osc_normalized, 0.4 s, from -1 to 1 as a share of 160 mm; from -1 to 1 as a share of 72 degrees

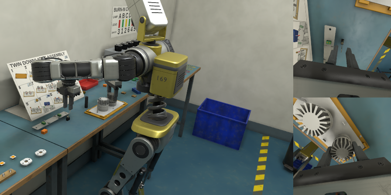R 309 -176 61, 0 0 -100, 88 -47 0, 58. L 397 114 79, 0 0 -100, -100 6 0, 24. Base. Camera -421 1150 713, 33 -86 -38, -90 -41 13

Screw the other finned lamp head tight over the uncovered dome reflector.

[0.000, 0.000, 0.000, 0.000, 0.000, -0.699, 0.13, 0.000, 0.000, 0.000, 0.000, 0.000, 0.000, 0.56, 0.000, 0.000, 0.000]
